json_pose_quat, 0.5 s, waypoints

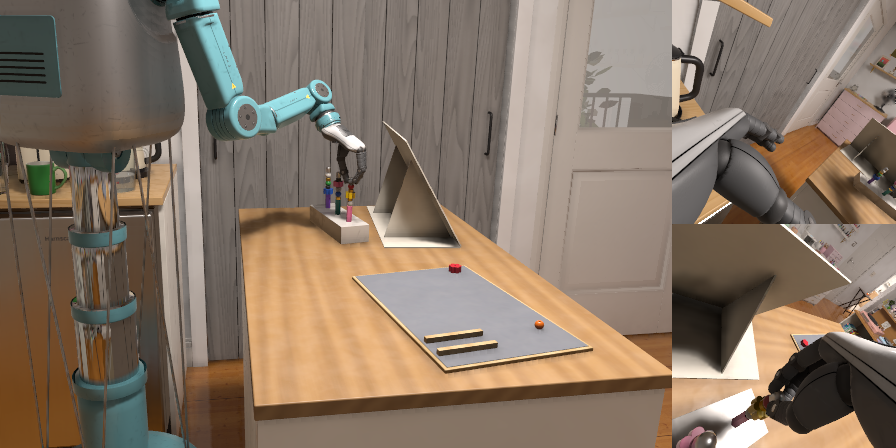R 332 -504 157, 1 0 -100, -31 -95 0, 4, tips 15 38 123, 24 58 125, 6 56 125. L 326 252 299, -8 -92 -37, -99 4 12, 96, tips 15 12 123, 21 -106 124, 4 -106 125. Base. Camera -1132 -957 463, 91 31 -27, 32 -95 2
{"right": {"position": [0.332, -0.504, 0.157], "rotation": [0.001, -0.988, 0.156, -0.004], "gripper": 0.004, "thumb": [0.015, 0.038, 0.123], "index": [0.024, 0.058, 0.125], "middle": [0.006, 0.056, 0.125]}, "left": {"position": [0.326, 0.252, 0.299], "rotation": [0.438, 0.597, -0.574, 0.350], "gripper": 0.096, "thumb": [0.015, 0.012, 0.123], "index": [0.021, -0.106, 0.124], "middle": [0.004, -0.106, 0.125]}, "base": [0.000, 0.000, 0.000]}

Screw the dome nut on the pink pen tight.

{"right": {"position": [0.335, -0.502, 0.157], "rotation": [0.001, -0.861, 0.508, 0.004], "gripper": 0.001, "thumb": [0.016, 0.047, 0.120], "index": [0.022, 0.052, 0.123], "middle": [0.006, 0.053, 0.123]}}
